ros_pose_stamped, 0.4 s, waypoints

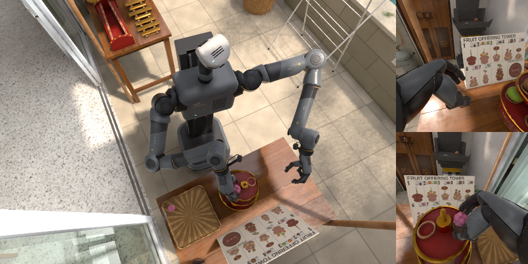R 539 -2 297, 17 44 -88, 93 -37 0, 48, tips 17 15 123, 26 79 124, 6 79 124, -13 40 66. L 554 301 224, 14 -56 -82, -97 -24 0, 43, tips 17 -17 123, 26 -76 125, 6 -77 124, -13 -41 66. Base. Camera 616 -182 1335, -36 8 -93, 28 96 -3
right_pose: {position: {x: 0.5393, y: -0.0020, z: 0.2972}, orientation: {x: -0.803, y: -0.542, z: -0.203, w: 0.139}}
right_gripper: {position: 0.0477}
right_thumb: {thumb_x: 0.0165, thumb_y: 0.0146, thumb_z: 0.1234}
right_index: {index_x: 0.0265, index_y: 0.0790, index_z: 0.1242}
right_middle: {middle_x: 0.0056, middle_y: 0.0787, middle_z: 0.1240}
right_ring: {ring_x: -0.0131, ring_y: 0.0402, ring_z: 0.0656}
left_pose: {position: {x: 0.5538, y: 0.3005, z: 0.2236}, orientation: {x: 0.750, y: -0.590, z: 0.237, w: 0.185}}
left_gripper: {position: 0.0434}
left_thumb: {thumb_x: 0.0167, thumb_y: -0.0167, thumb_z: 0.1235}
left_index: {index_x: 0.0262, index_y: -0.0765, index_z: 0.1247}
left_middle: {middle_x: 0.0056, middle_y: -0.0768, middle_z: 0.1244}
left_ring: {ring_x: -0.0131, ring_y: -0.0406, ring_z: 0.0665}
base: {forward: 0.0000, left: 0.0000, turn_left: 0.000}

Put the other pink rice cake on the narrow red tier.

right_pose: {position: {x: 0.5397, y: -0.0228, z: 0.3271}, orientation: {x: -0.803, y: -0.542, z: -0.208, w: 0.138}}
right_gripper: {position: 0.0470}
right_thumb: {thumb_x: 0.0166, thumb_y: 0.0144, thumb_z: 0.1234}
right_index: {index_x: 0.0269, index_y: 0.0791, index_z: 0.1242}
right_middle: {middle_x: 0.0056, middle_y: 0.0797, middle_z: 0.1240}
right_ring: {ring_x: -0.0133, ring_y: 0.0402, ring_z: 0.0662}
left_pose: {position: {x: 0.5772, y: 0.2588, z: 0.2324}, orientation: {x: 0.746, y: -0.594, z: 0.236, w: 0.186}}
left_gripper: {position: 0.0478}
left_thumb: {thumb_x: 0.0167, thumb_y: -0.0147, thumb_z: 0.1235}
left_index: {index_x: 0.0262, index_y: -0.0795, index_z: 0.1247}
left_middle: {middle_x: 0.0056, middle_y: -0.0788, middle_z: 0.1244}
left_ring: {ring_x: -0.0134, ring_y: -0.0407, ring_z: 0.0660}
base: {forward: 0.0000, left: 0.0000, turn_left: -0.001}
